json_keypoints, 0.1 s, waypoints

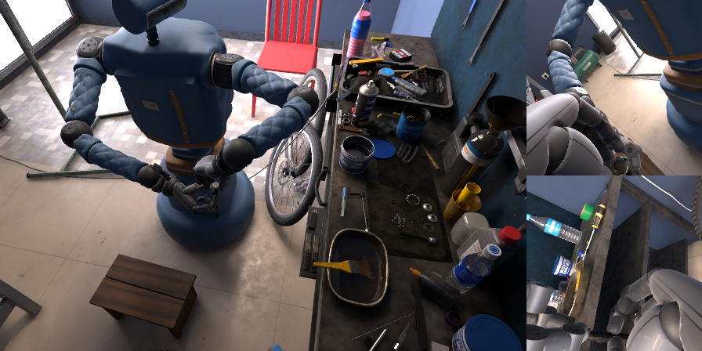R 505 311 85, -42 90 4, 81 40 -44, 0, tips 17 36 107, 24 52 109, 6 45 63, -14 43 56. L 505 307 141, 0 0 -100, 33 95 0, 24, tips 17 -26 124, 25 -67 125, 6 -67 124, -13 -40 66. Camera 1057 563 876, -63 -13 -76, -20 98 0
{"right": {"points": [555.4, 202.3, 80.4, 496.4, 307.0, 89.1, 512.6, 314.9, 80.3], "thumb": [16.9, 36.4, 107.2], "index": [24.4, 52.3, 108.5], "middle": [5.6, 45.0, 63.4], "ring": [-13.6, 43.0, 56.4]}, "left": {"points": [504.8, 307.4, 260.7, 511.9, 328.1, 140.6, 497.4, 286.2, 140.7], "thumb": [16.8, -26.4, 123.6], "index": [25.3, -67.1, 124.9], "middle": [5.6, -67.2, 124.4], "ring": [-13.1, -40.2, 66.4]}}

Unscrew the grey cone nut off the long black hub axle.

{"right": {"points": [554.7, 202.2, 81.0, 495.9, 306.9, 89.2, 512.1, 314.8, 80.4], "thumb": [22.6, 50.9, 100.8], "index": [23.4, 32.5, 89.6], "middle": [5.6, 44.1, 63.3], "ring": [-13.4, 42.2, 56.3]}, "left": {"points": [504.5, 306.3, 261.0, 521.7, 322.8, 141.2, 488.7, 291.7, 140.8], "thumb": [16.9, -26.5, 123.6], "index": [25.8, -67.7, 124.9], "middle": [5.6, -67.0, 124.4], "ring": [-13.2, -40.2, 66.5]}}
